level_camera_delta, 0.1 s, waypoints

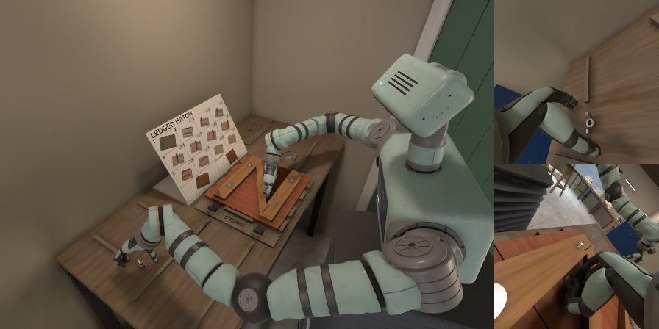R 93 683 729, -1 100 -2, -33 -3 -94, 12, tips 14 21 91, 15 55 91, 6 37 60. L -302 678 437, 0 100 0, 100 0 8, 74, tips 12 4 104, 18 -82 105, 3 -83 105. Base. Camera 713, 1 60 80, 100 -1 0

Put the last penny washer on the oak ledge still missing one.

R500502501500502500488t501505499i501495499m500500497 L500500500500502501500m500500500 B500500500
